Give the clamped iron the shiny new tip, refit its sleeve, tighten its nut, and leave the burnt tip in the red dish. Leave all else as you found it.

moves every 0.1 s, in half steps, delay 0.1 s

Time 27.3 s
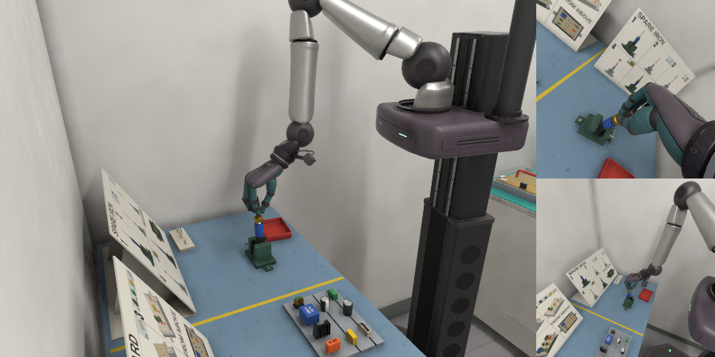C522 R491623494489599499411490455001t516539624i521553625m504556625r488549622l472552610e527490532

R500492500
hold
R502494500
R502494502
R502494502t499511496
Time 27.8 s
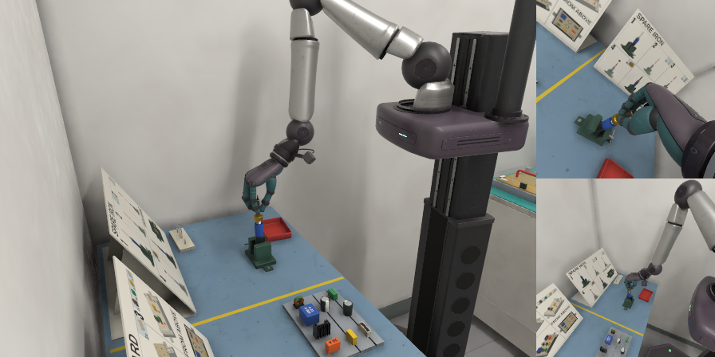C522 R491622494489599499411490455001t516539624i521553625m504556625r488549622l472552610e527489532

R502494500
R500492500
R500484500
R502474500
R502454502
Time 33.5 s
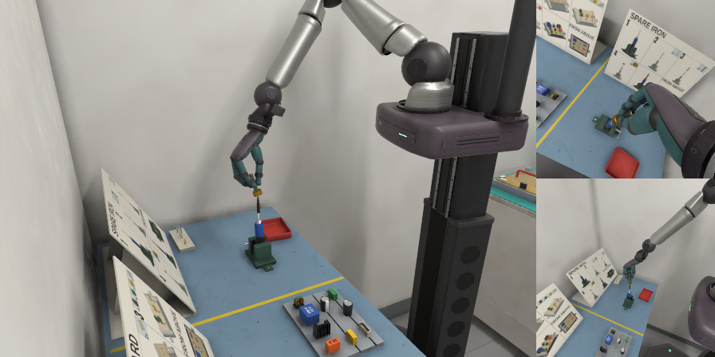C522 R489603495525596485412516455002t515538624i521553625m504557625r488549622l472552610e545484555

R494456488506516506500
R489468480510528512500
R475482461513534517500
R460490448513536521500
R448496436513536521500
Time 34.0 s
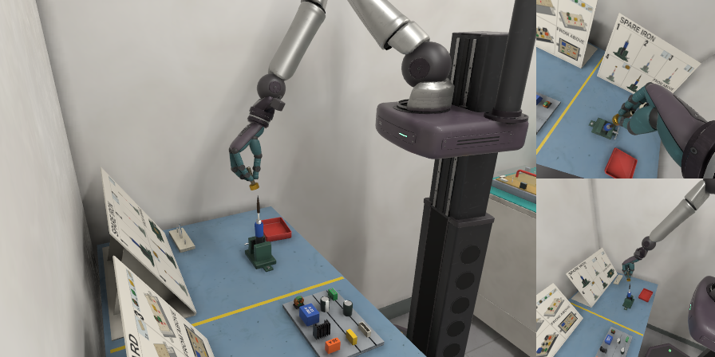C522 R487598493519597486407513466002t515538624i521553625m504557625r488549622l472552610e545473541

R439504430511536520500t500510497i500497499m500493497e472480285
R437516428511534518500t501512496i500496498e474508293
R440548434511532518500t501511496e465544309
R452586446511528516500m501492496
R467620463511524514500t500510497
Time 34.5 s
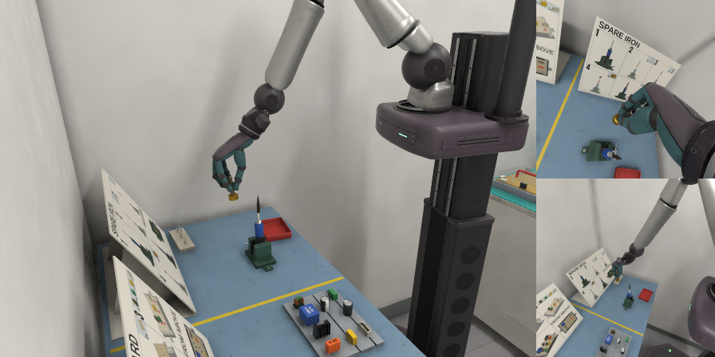C522 R474600479504600491400503491000t515539624i521553625m504557625r488549622l472552610e537469501

R481636477510520512500
R490644488508516510500
R496644492506514508500
R498638496506514506500
R500624496506512506500
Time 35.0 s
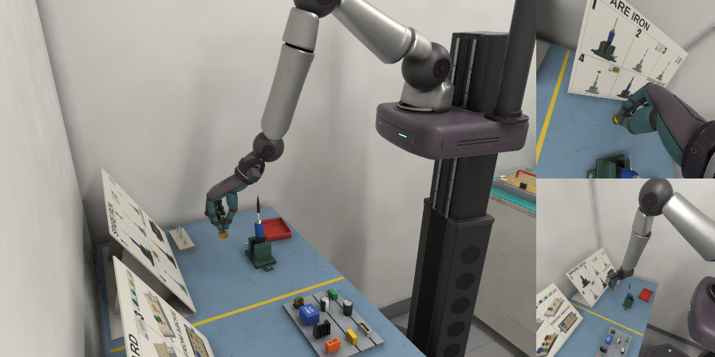C522 R468626474495600497400495505000t516539624i521553625m504556625r488549622l472552610e526492477

R500600498504510506500
R502574498
R500556500502504504500
R502546502t498507498i499498500m500494498
R502542502
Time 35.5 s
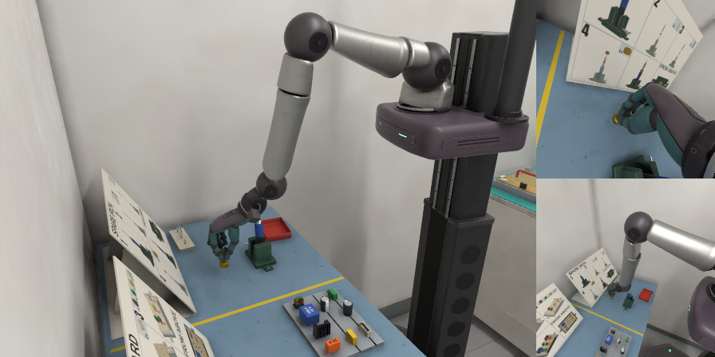C522 R468646473492600500401492511000t516539624i521553625m504556625r488549622l472552610e522512469

R500540502m500494497
R502538502i500497499
R502536502
R502524502
hold
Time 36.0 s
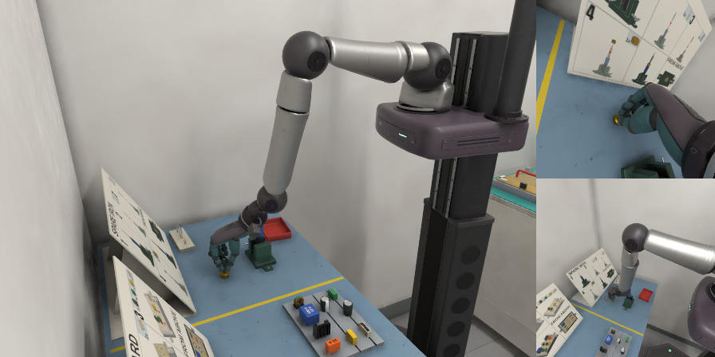C522 R468655473491600501401491511001t515539625i521553625m503556625r488549622l472552610e521520467

hold
hold
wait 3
R502500504
hold
hold
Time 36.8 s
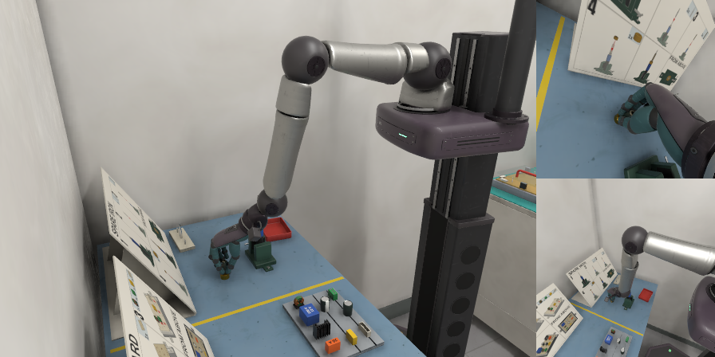C522 R468656473491600501401491511001t515539625i521553625m503556625r488549622l472552610e520522467

hold
Rt499506498i500499499m501496498
Rt500502500i500499500m500499500
Rt500499500i500501500m500501500r500501500l500501500
Rt500497500i500503500m500503500r500504500l500504500
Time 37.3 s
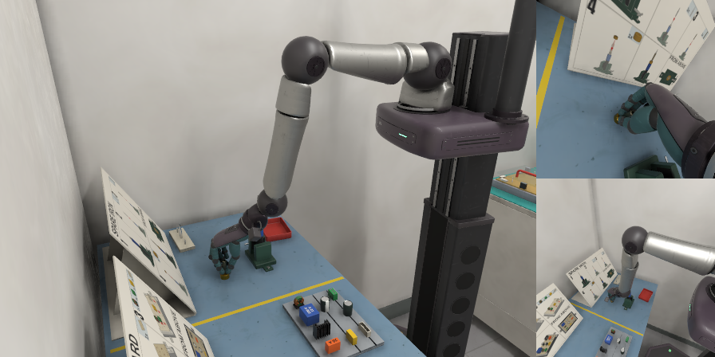C522 R468656473491600501401491511002t515538625i521553625m503557625r488549622l472552610e520522468

Rt500495500i500505500m500505500r500506500l500505500
Rt500489499i500514500m500511499r500513500l500516500
Rt500491500i500512500m501509500r500510500l500513500
Rt500495500i500507500m501504500r500510500
Rt500499500i500501500m501499501l500503499
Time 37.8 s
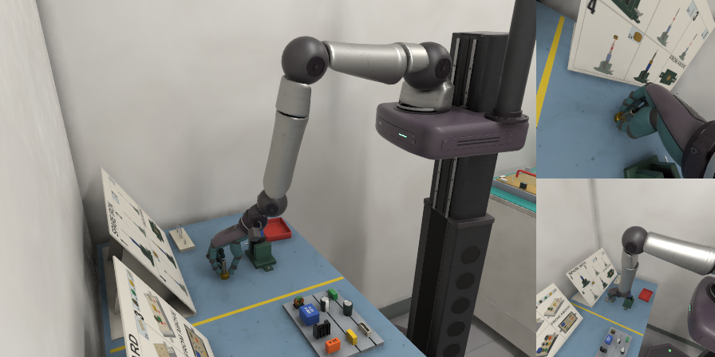C522 R468656473491600501401491511022t515529624i521565625m503567625r488561621l472565610e520522468

hold
R500496502m500499500
R500482502
R502466502
R502442502
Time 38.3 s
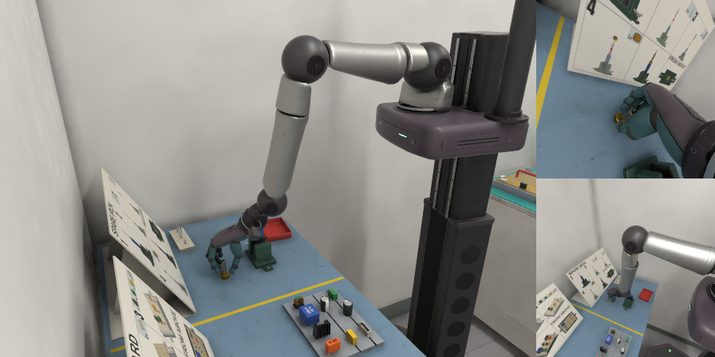C522 R468655473491600501401491511023t515528624i521566625m504566625r488566621l472568609e520522468

R502422502
R504406504500500504500
R508396506498498508500
R510386508497496514500
R514376511497494516500
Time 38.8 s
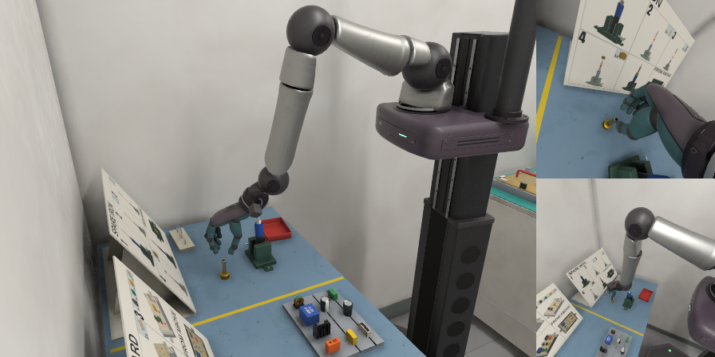C522 R468639473488599500401489511023t515528624i521566625m504566625r488566621l472568609e523508468

R513370515497494520500
R519368517497494520500
R531374527497492522500
R545386540497490522500
R566416560499488518500
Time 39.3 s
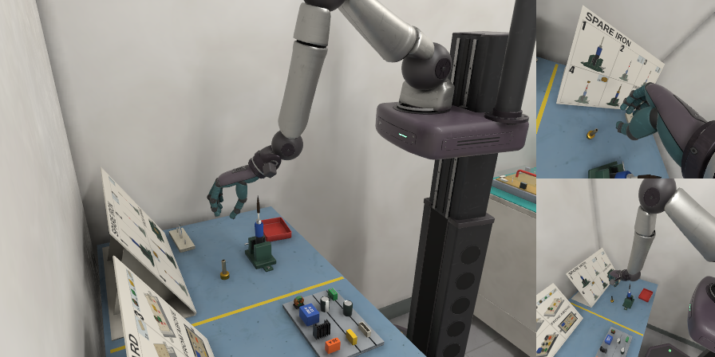C522 R471613476475597498403475507023t515528624i521566625m504566625r488566621l472568609e531486474

R581448577499488514500
R589478585502486504500
R585500583504484496500
R566520564507484486500
R544538544507486482500
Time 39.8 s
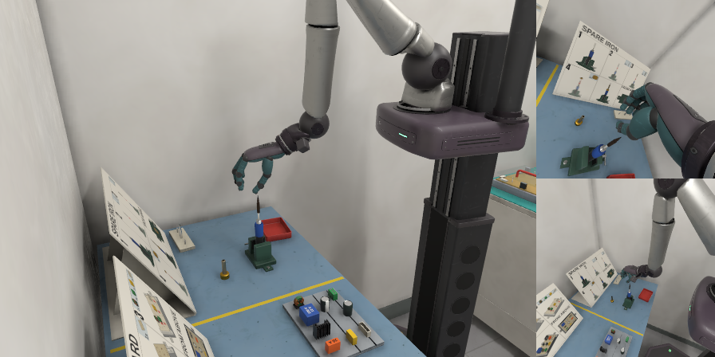C522 R487604491470595497405469497023t515528624i521566625m504566625r488566621l472568609e534477484

R523554523505490484500
R510560510
R504560504
R504554502
R502536502
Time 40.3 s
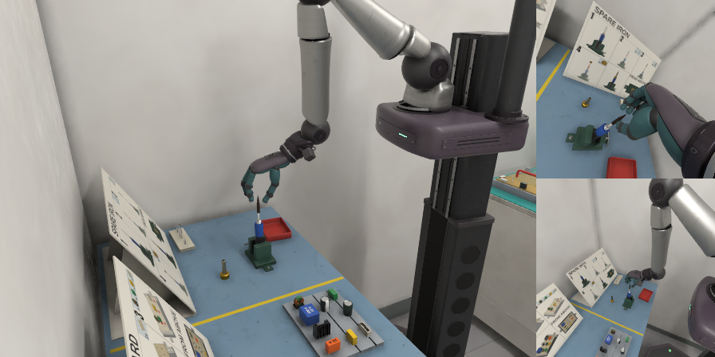C522 R491615495478597498403477491023t515528624i521566625m504566625r488566621l472568609e528484488

hold
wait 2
R502500502
hold
Rt500505500i500495500m500495500r500495500l501495500
hold
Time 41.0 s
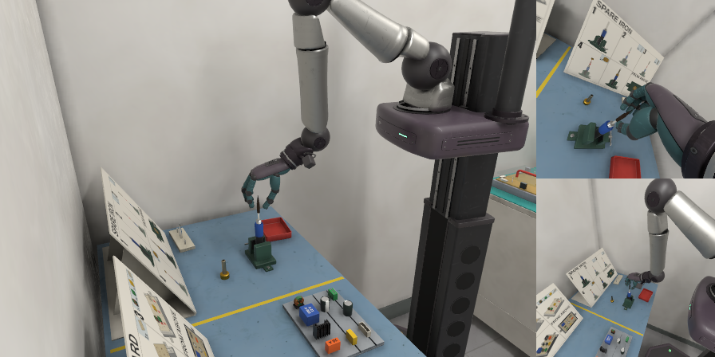C522 R491619495478597498403477491023t515528624i521566625m504566625r488566621l472568609e525489488

Rt500505500i500495500m500495500r500495500l500495500
Rt500505500i500495500m500495500r500495500l500496500
Rt500505500i500495500m500495500r500495500l500496500
Rt500505500i500495500m500495500r500495500l500496500
Rt500505500i500495500m500495500r500495500l500496500
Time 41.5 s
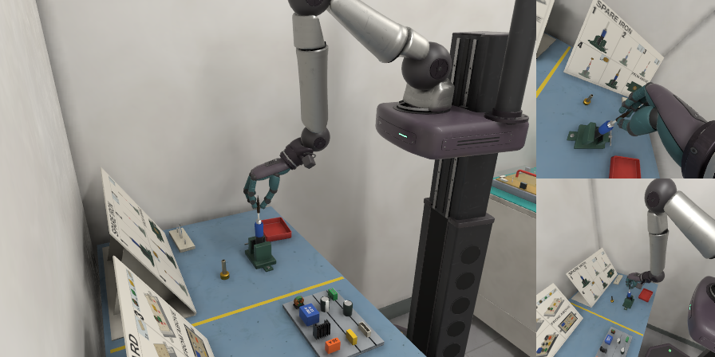C522 R491619495478597498403477491006t515536625i521558626m504557625r488557622l473560609e525489488

Rt500505500i500494500m500495500r500495500l500496500
Rt500502500i500498500m500499500r500494500l500494500
Rt500504498i499498498l500495500
R502498502m500501499
R502494502t500507498i499496499m500497499r500497500l500496500
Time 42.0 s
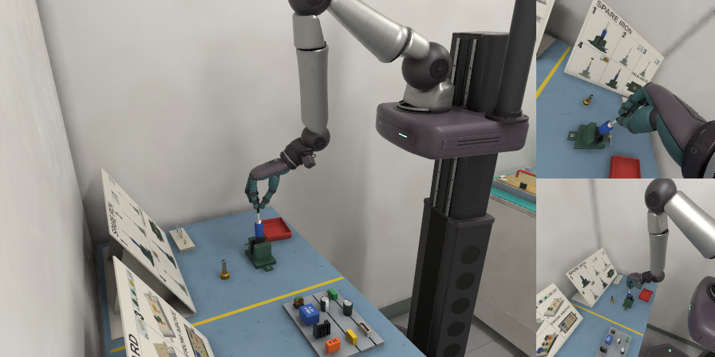C522 R491619495478597498403477491001t515538625i521555625m504554625r487550622l472553609e525489488

R500486502
R500480502
R500474502
R502466502
R502460502
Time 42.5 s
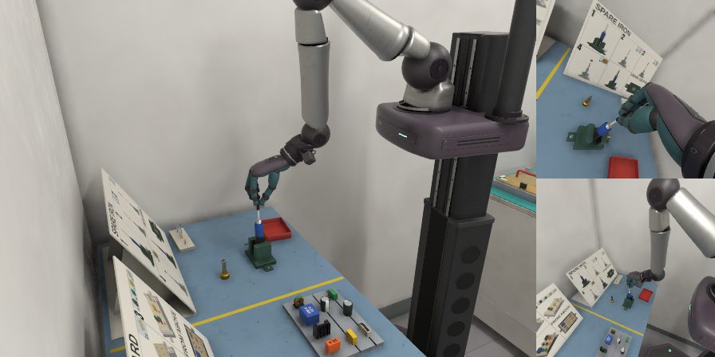C522 R491616495477597498403477491000t515539625i521554626m504552625r487547622l472549609e526486488

R502454502
R502460502
R502472502
hold
hold
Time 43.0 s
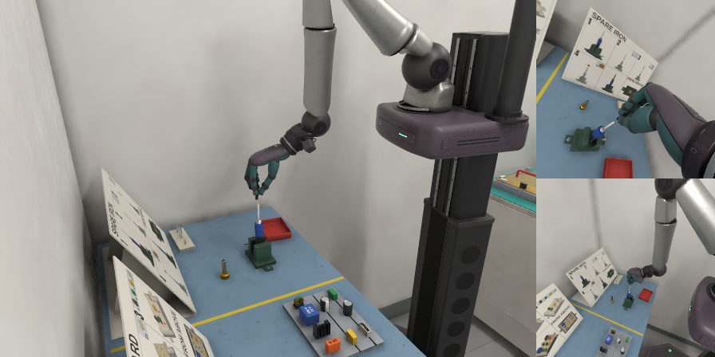C522 R491608495477597498403477491000t515539625i521554626m504552625r487547622l472549609e531478489

hold
hold
R504480508506502502500
R507458520512504504500
R514436543522508507500
R522428567528510507500
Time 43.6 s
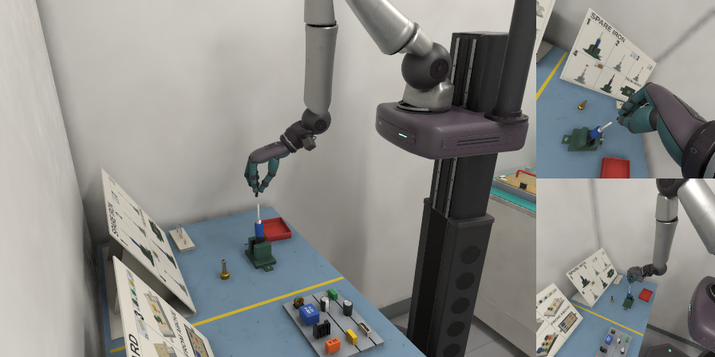C522 R491606496477597500403477491000t515539625i521554626m504552625r487547622l472549609e534476489

R525438593532510509500
R528458613532510509500
R530490621530510509500
R530522621526510507500
R526558605524508507500
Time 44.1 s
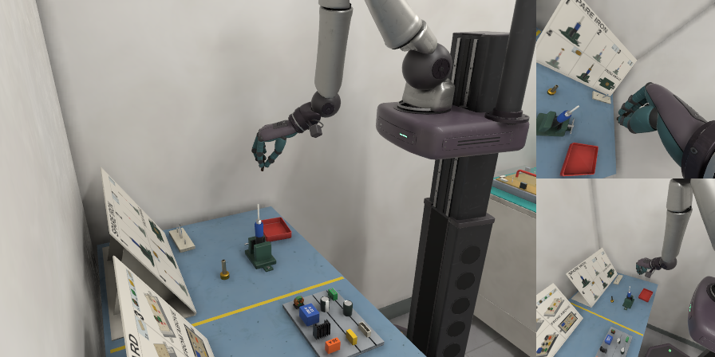C522 R496595514472594521404473492000t515539625i521554626m504552625r487547622l472549609e540469488

R523590585520508505500e396634500
R516614557518506505500
R511628536514506505500
R509634520514504505500
R507636514512504504500
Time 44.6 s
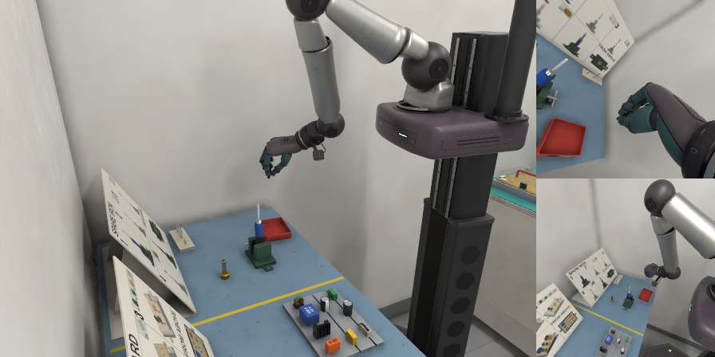C522 R500612531471589536405471494000t515539625i521554626m504552625r487547622l472549609e522494489

R508632512510504504500
R506624510510504502500
R506604510508504502500
R506580506506502502500
R504548504
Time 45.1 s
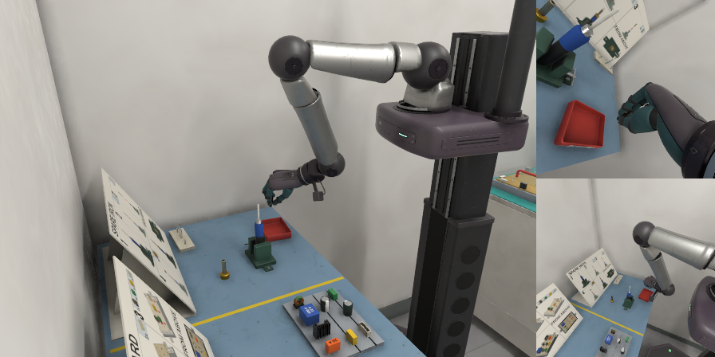C522 R501638534470585543405469494000t515539625i521554626m504552625r487547622l472549609e513525488

R504522502502500500500
hold
hold
hold
hold
R494510512
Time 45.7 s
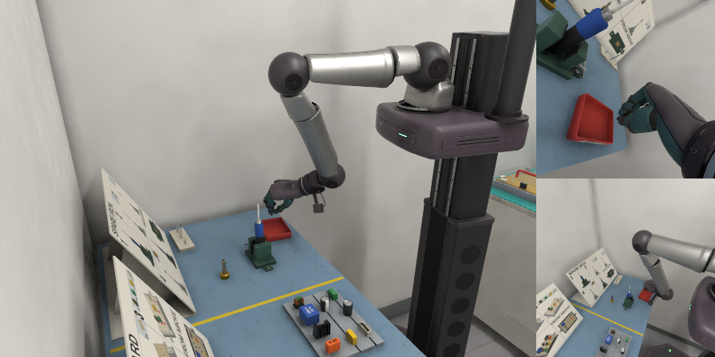C522 R501645534470584545405469494000t515539625i521554626m504552625r487547622l472549609e513532489

R487522520
R483534525
R487540522
R491540514
R498540508
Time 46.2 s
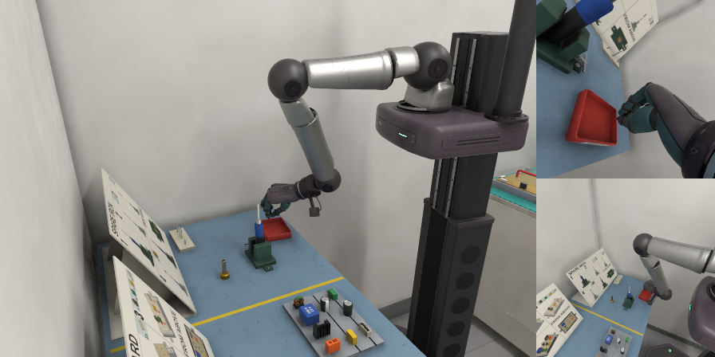C522 R499650538470584545405469494000t515539625i521554626m504552625r487547622l472549609e513535491

R500536502
R502532500
R502520500
hold
hold
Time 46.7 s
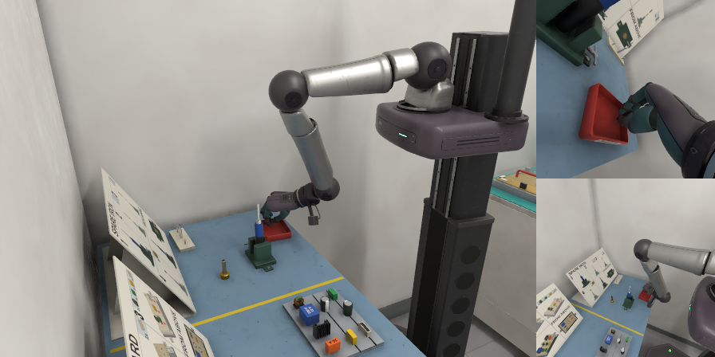C522 R498657538470584545405469494000t515539625i521554626m504552625r487547622l472549609e513542492

hold
Rt501504499i500497499m500499500
Rt500501500i500499500
Rt500499500i500501500m500501500r500501500l500501500
Rt500497500i500503500m500503500r500504500l500504500
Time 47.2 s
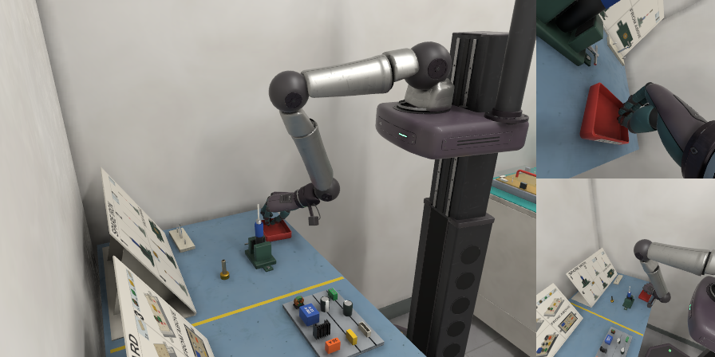C522 R498657538470584545405469494000t515539625i521554626m504553626r487547622l472549609e513543492

Rt500495500i500506500m500506500r500506500l499505500
Rt500489499i500515500m500513499r500513500l501513500
Rt500491500i500513499m501513500l500513500
Ri500506499m500508500r500508500
Rt500498500i500499499m500501500r500507500l500507500
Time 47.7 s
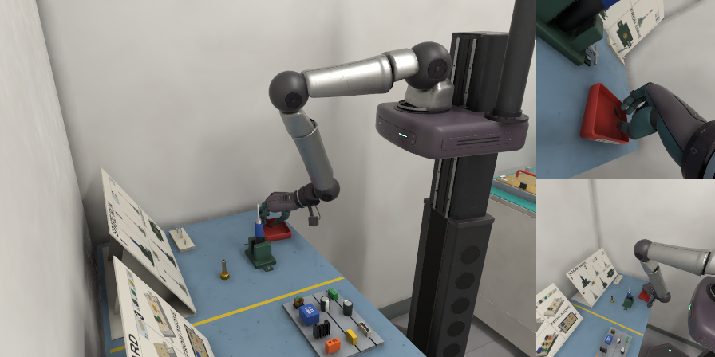C522 R498657538470584545405469494023t514529624i521568626m504566625r487560622l472563609e513543492

Ri500497500
hold
R500484500m500499500
R500468500
R500442500
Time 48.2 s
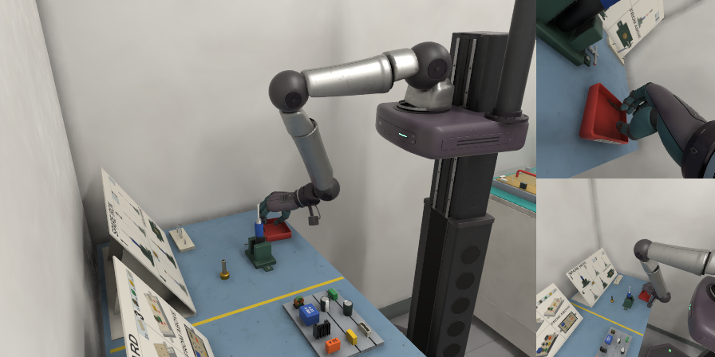C522 R498656538470584545405469494023t515528624i521566625m504565625r487566622l472568609e513542492

R498424500
R488406500494500504500
R476396497488500506500
R456394492482500507500
R438396490480500507500
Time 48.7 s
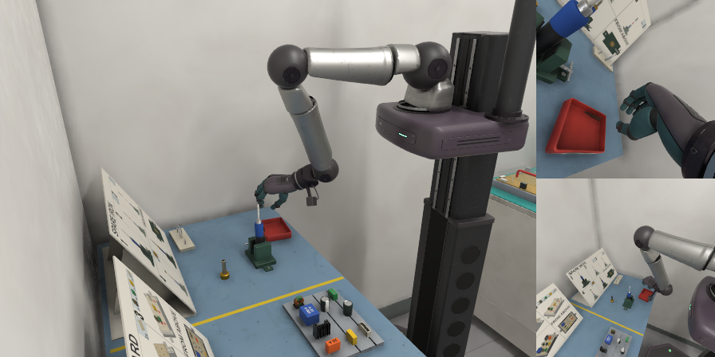C522 R496639538468585542406467495022t515528624i521566625m504565625r487566622l472568609e512528491

R417414483480500507500
R399436478480498505500
R383460474482498503500
R375478471484500503500
R373488469486500503500
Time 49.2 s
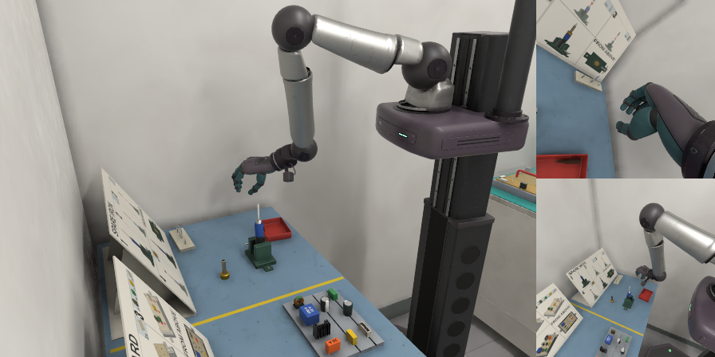C522 R477625533464589529407463499022t515528624i521566625m504565625r487566622l472568609e516507494

R373494469488500504500
R373498469488500504500
R373502471486500501500
R375516471482500501500
R381532472480498501500
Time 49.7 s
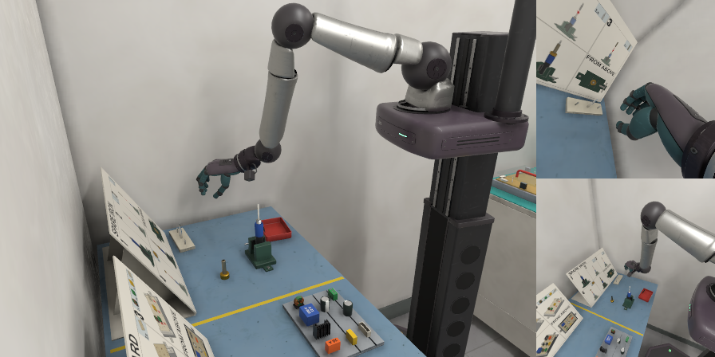C522 R450625527463590521408462503022t515528624i521566625m504565625r487566622l472568609e516506496

R393552476478498501500
R409568481476498501500
R432568488478500501500
R454560492482500501500
R476538495
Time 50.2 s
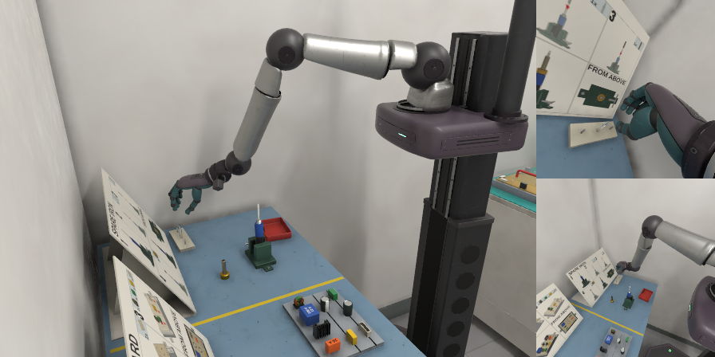C522 R430636523463593507408462508022t515528624i521566625m504565625r487566622l472568609e512519504

R490520498
R498506498498500500500
hold
hold
hold
R504516500498500488500
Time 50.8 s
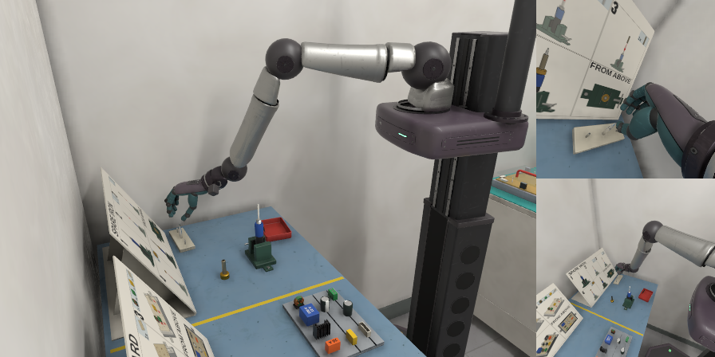C522 R427640522463593504408463509022t515528624i521566625m504565625r487566622l472568609e511525507

R504534498499500476500
R504550498497500472500
R504556498499500478500
R504554498498500488500
R504548498
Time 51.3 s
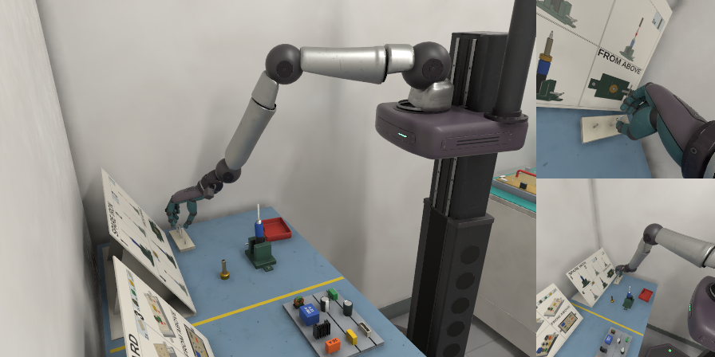C522 R428649522476597502403476510022t515528624i521566625m504565625r487566622l472568609e511528509

R502532500500500498500
hold
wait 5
R502498498
hold
hold
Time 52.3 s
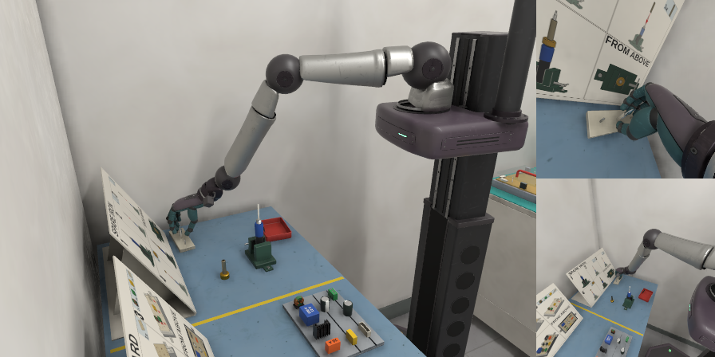C522 R428654522478597502403477510022t515528624i521566625m504565625r487566622l472568609e511534510

hold
Rt500505500i500495500m500496500r500495500l500495500
R500496502
Rt500505500i500495500m500496500r500495500l500495500
Rt500505500i500495500m500495500r500495500l500495500
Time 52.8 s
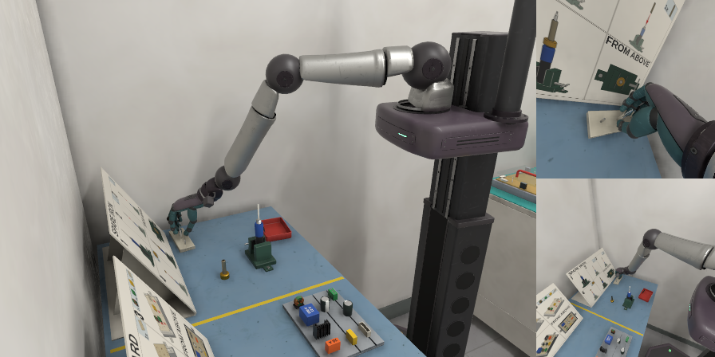C522 R428654521478597502403477510015t515532624i521561625m504562625r487562622l472564609e511534509

Rt500504500i500495500r500495500l500495500
Rt500504500i500495500m500495500r500495500l500495500
Rt500505500i500494500m500495500r500495500l501495500
Rt500505500i500494500m500495500r500495500l501495500
Rt500501500m500495500r500496500l500496500
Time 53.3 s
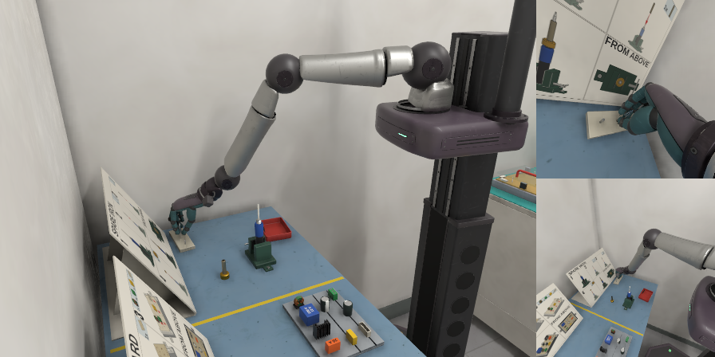C522 R428654521478597502403477510002t515538625i521554626m504555625r487554622l472556609e511534510

Rt501504499i500498499m500500499r500495500l500495500
Rt501505498m500501499
Rt500508498i500497499m500499499r500496500l500496500
Rt500506498m500497500
Rt500505499
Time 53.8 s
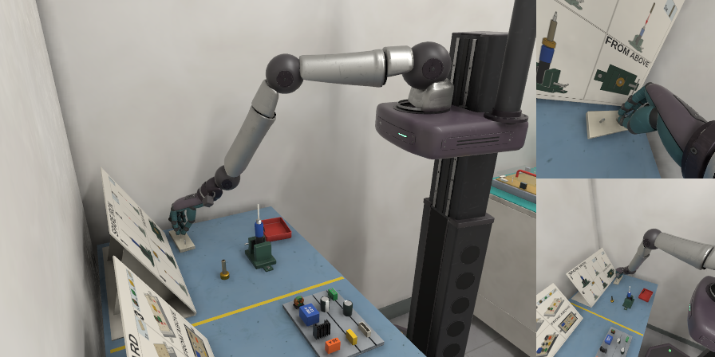C522 R428654521478597502403478510000t515539625i522553626m504554625r487548622l472550609e511534510

R500494500
R500490502
R500484500
R502480500
R502474500
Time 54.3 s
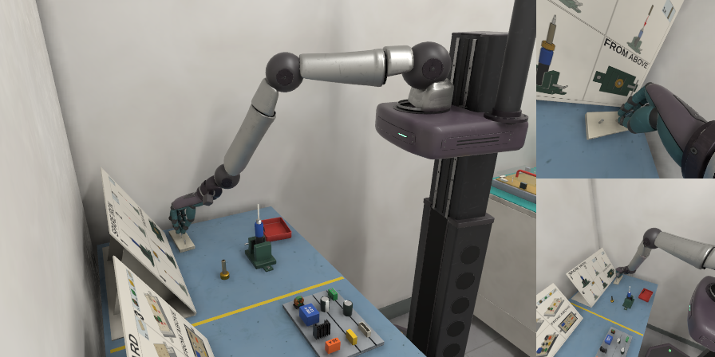C522 R428652522478597502403477510000t515539625i522552626m504553626r487547622l472549609e511533510

R502470500
R502464500
R502462500
R504470500
R502482500
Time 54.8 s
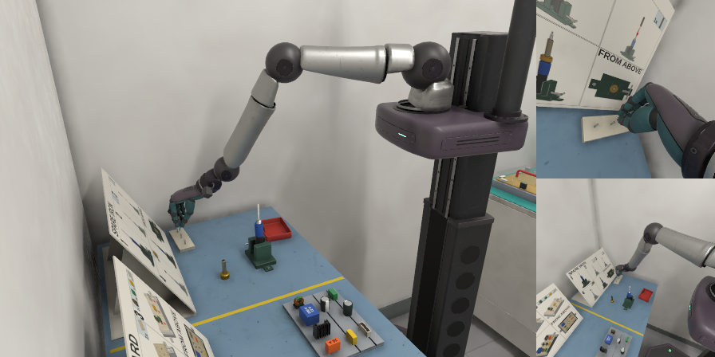C522 R428646522477597502403477510000t515540625i522552626m504553626r487547622l472549609e511528510

hold
hold
hold
R504480500
R508460498500498500500
R514426497
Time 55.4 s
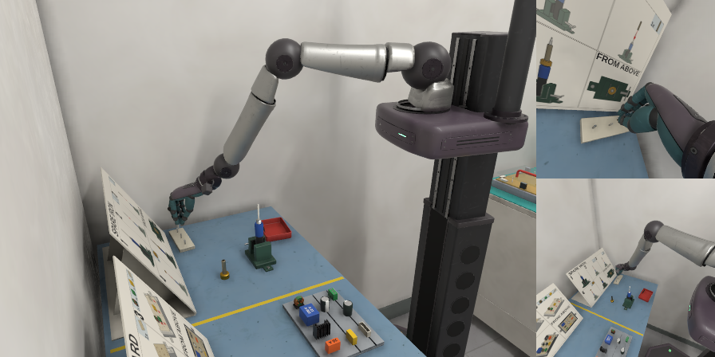C522 R428644522478597502403477510000t515540625i522552626m504553626r487547622l472549609e512525510

R520402495500496498500
R522380493500496498500
R524368491500494496500
R530364489500494496500
R539366485500494496500
